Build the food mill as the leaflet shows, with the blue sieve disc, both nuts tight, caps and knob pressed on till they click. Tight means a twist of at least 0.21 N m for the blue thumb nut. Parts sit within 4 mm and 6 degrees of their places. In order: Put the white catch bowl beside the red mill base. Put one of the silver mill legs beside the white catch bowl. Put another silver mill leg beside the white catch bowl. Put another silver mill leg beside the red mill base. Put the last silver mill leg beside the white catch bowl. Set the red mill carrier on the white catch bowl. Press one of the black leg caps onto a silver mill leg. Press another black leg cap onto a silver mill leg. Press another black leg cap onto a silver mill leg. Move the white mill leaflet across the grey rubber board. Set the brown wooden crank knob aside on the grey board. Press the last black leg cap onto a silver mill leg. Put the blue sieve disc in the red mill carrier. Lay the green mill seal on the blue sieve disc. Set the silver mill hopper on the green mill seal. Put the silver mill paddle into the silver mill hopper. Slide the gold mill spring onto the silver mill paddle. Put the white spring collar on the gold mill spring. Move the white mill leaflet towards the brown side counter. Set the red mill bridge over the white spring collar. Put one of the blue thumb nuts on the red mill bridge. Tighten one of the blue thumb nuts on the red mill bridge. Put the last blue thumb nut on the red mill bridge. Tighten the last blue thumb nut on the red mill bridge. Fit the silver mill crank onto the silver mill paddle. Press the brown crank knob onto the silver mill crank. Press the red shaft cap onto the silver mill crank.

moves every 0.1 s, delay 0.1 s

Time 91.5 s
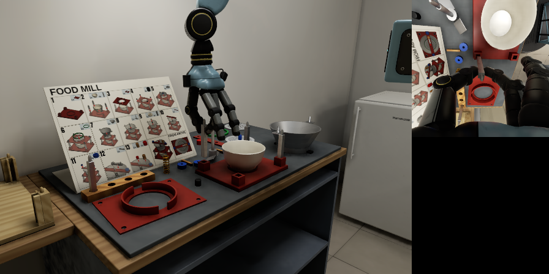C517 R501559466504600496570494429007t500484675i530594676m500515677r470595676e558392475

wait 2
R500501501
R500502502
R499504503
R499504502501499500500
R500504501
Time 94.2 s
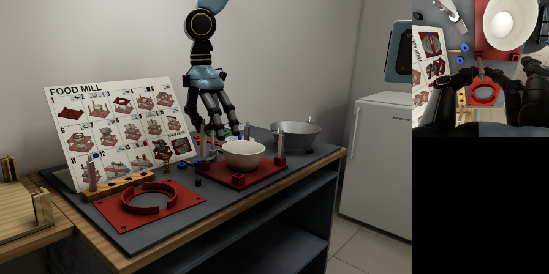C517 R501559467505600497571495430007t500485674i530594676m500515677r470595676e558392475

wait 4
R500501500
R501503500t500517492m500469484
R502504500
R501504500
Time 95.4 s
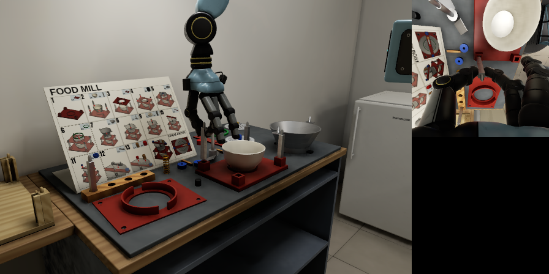C517 R501562467504600497571495430007t500485675i530594676m500515677r470595676e556394475

R500506500
R500506500
R500505500
R500500500
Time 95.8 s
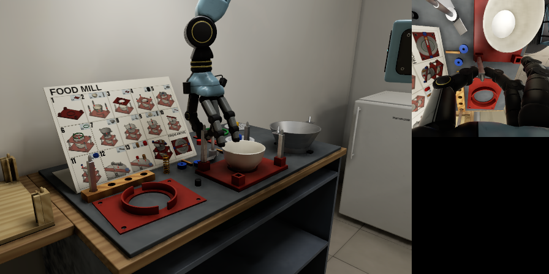C517 R501564467504600497571495430007t500485674i530594676m500515677r470595676e555395475

hold
hold
hold
hold
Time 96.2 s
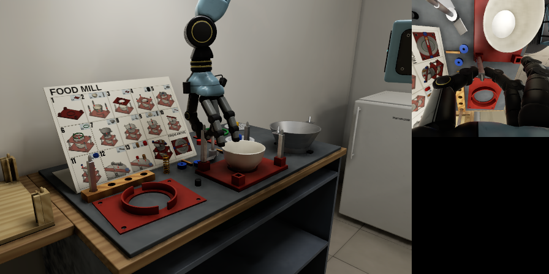C517 R501564467504600497571495430007t500485674i530594676m500515677r470595676e555395475

hold
R500495499
R500490499
R500489500
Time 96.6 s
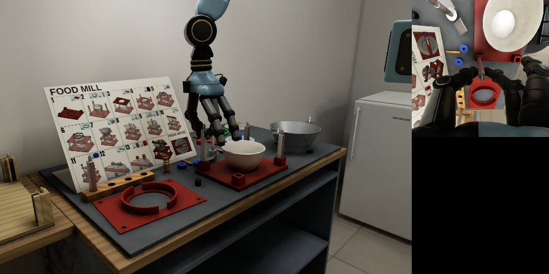C517 R501563467504600497571495430007t500485674i530594676m500515677r470595676e555394475

R500491500
R500494500
hold
hold
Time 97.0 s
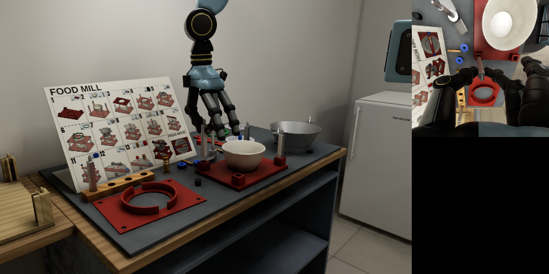C517 R501559467505600497571495430007t500485674i530594676m500515677r470595676e558391474

R499500500
hold
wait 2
R500501500
R500503501501501500500
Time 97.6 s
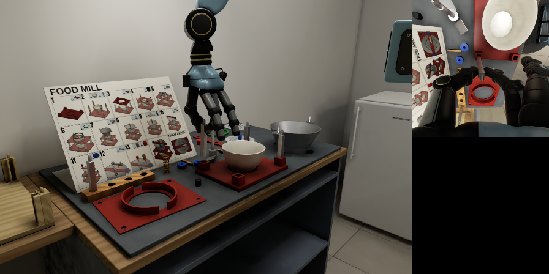C517 R501559467505600497571495430007t500485674i530594676m500515677r470595676e558392474

R500505501
R500505500
R501504500
R501504500
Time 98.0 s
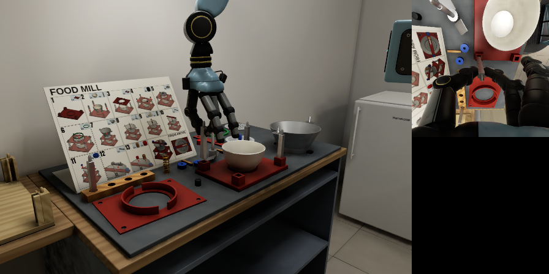C517 R501561467505600498571495429007t500485674i530594676m500515677r470595676e556392474

R500504500
R499505500
R500505500
R501506500
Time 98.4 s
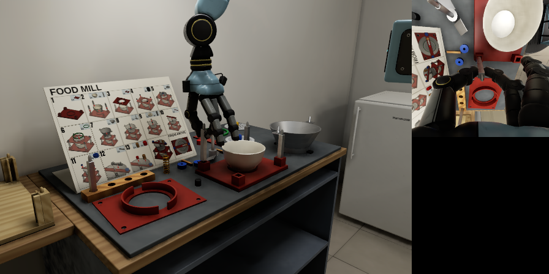C517 R501563467505600498570495429007t500485674i530594676m500515677r470595676e555394474

R500506500
R500507500
R500500500
Rt500518492m500470485
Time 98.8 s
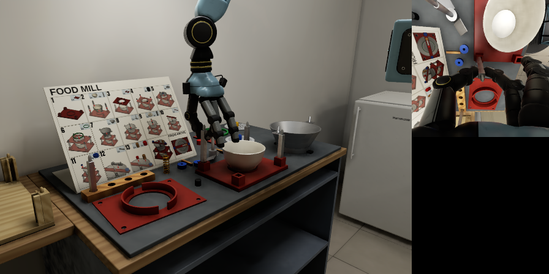C517 R501564467504600498570496429007t500485674i530594676m500515677r470595676e554394474

hold
hold
hold
hold
hold
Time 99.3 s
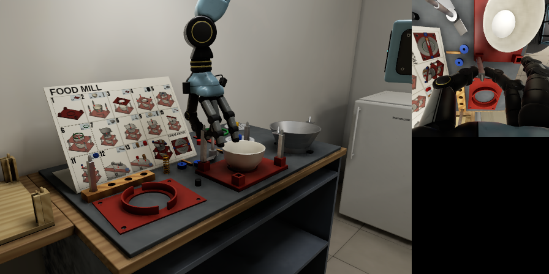C517 R501564467504600498570495429007t500485674i530594676m500515677r470595676e554394474

R500502500
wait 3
R500501499
R500500500
hold
R500500501
R500499501
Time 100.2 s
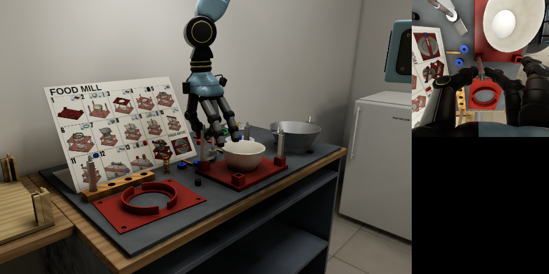C517 R501564467504600498570495429007t500485674i530594676m500515677r470595676e554394474

R501500500
R501502500
hold
R500503500
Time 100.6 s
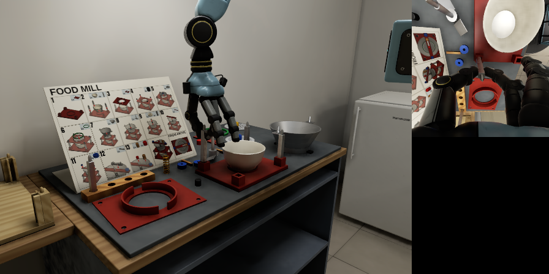C517 R501564467504600498570495429007t500485674i530594676m500515677r470595676e554394475

hold
R500501499
R501501498
hold
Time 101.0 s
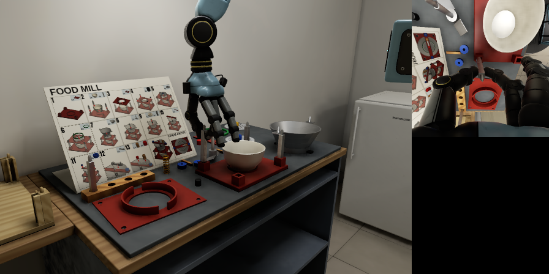C517 R501564467504600498570495429007t500485674i530594676m500515677r470595676e554394474

R499500499
R498499500
hold
R499499500
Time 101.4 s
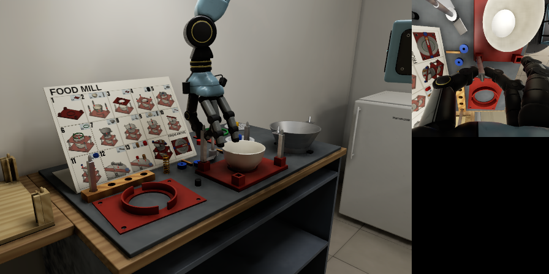C517 R501564467505600498570495429007t500484674i530594676m500515677r470595676e554394474

R499499500
R499501500
R500502500
R500503500
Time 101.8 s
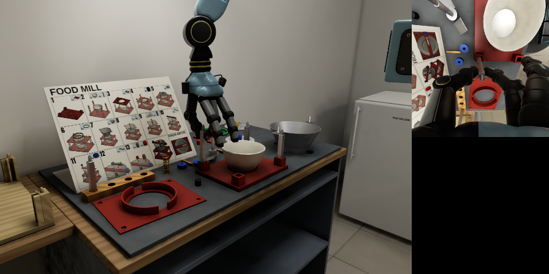C517 R500564467505600498570495429007t500485674i530594676m500515677r470595676e554394474

hold
R501502500
hold
R500501502
hold
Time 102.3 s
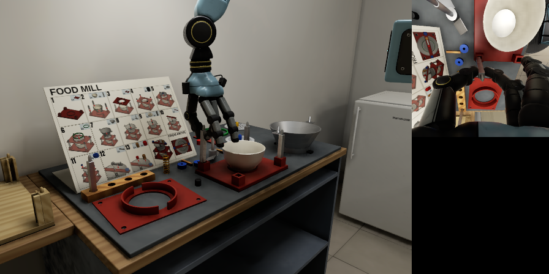C517 R501564467504600498570495429007t500485674i530594676m500515677r470595676e554394474

R500500501
R501499501
R501500501
R501501500
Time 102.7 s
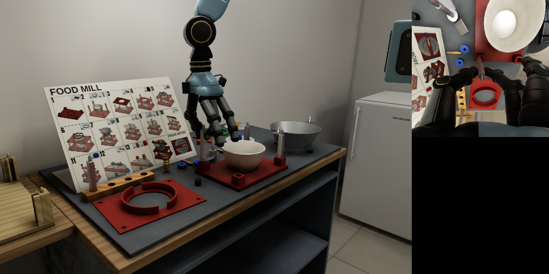C517 R501564467504600498570495429007t500484674i530594676m500515677r470595676e554394475

R501502499
R500503500
R500503500
R500502499
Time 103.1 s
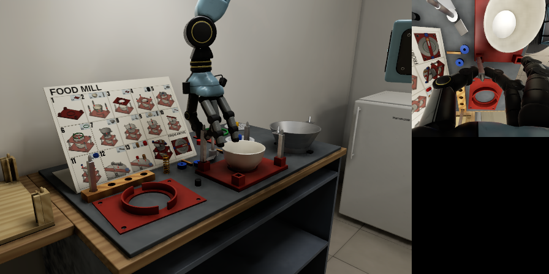C517 R501564467504600498570495429007t500485674i530594676m500515677r470595676e554394475

R500501500
R501501501
hold
R502499499
